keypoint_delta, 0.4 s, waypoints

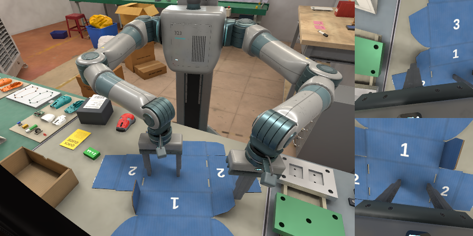R -55 580 418, 0 100 0, -100 0 4, 89. L 172 546 314, -12 99 0, -99 -12 3, 0. Base. Camera 595, -1 63 78, 100 1 0

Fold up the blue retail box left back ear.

R500509500504500501495500501 L460490501473494501472498501 B500500499
